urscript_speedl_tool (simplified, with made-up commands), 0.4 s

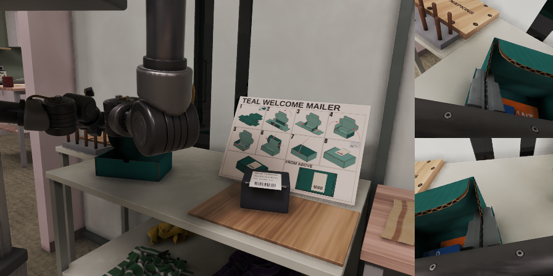R -147 207 975, 20 48 86, 97 2 -24, 2. L -332 207 1008, 10 48 87, 99 -2 -10, 2. Base. Camera 350, 1 22 98, 100 -3 0

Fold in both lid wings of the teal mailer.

right: speedl(in_tool([-0.067, 0.004, -0.014, 0.00, 0.65, 0.08]), a=5)
right: rq_move(255)
left: speedl(in_tool([-0.066, -0.003, -0.012, -0.01, 0.65, -0.07]), a=5)
left: rq_move(254)
set_base([0.000, 0.000, 0.000])
